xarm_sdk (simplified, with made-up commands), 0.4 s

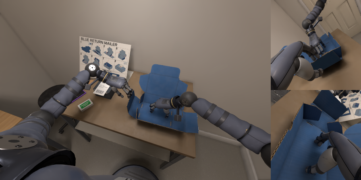R 483 -16 16, 1 0 -100, 17 99 0, 73, tips 16 1 124, 24 90 125, 6 87 124, -10 41 65, -21 40 59. L 472 192 127, 2 -41 -91, -1 91 -41, 32, tips 15 -23 124, 24 -69 125, 7 -70 125, -10 -40 66, -22 -39 59. Base. Head 17 49. Camera 120 25 614, 63 19 -75, 30 -96 0
right.set_servo_cartesian([483.3, -15.7, 16.3, 179.8, 0.6, 170.3])
right.set_gripper_position(650)
right.move_thumb(15.6, 0.6, 124.3)
right.move_index(23.9, 90.5, 124.9)
right.move_middle(6.5, 87.4, 124.3)
right.move_ring(-10.1, 40.6, 64.8)
right.move_little(-21.1, 39.6, 58.5)
left.set_servo_cartesian([471.7, 191.6, 127.4, -155.9, 0.6, -178.8])
left.set_gripper_position(283)
left.move_thumb(15.1, -22.5, 124.4)
left.move_index(23.9, -69.3, 125.3)
left.move_middle(6.6, -69.7, 125.1)
left.move_ring(-10.1, -40.3, 65.9)
left.move_little(-21.7, -39.0, 59.2)
base.move(0.0, 0.0, 0.0)
head.move(17.2, 48.8)

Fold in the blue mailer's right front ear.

right.set_servo_cartesian([481.4, -20.9, -2.8, 180.1, -0.2, 170.3])
right.set_gripper_position(629)
right.move_thumb(15.4, 3.7, 124.8)
right.move_index(23.9, 89.6, 125.1)
right.move_middle(6.4, 90.4, 125.5)
right.move_ring(-10.2, 40.6, 64.0)
right.move_little(-20.7, 39.6, 58.6)
left.set_servo_cartesian([474.8, 193.4, 125.0, -156.2, 0.2, -179.0])
left.set_gripper_position(271)
left.move_thumb(15.0, -24.2, 124.4)
left.move_index(23.7, -68.8, 125.4)
left.move_middle(6.7, -69.9, 124.9)
left.move_ring(-10.2, -40.4, 65.4)
left.move_little(-21.4, -38.9, 59.2)
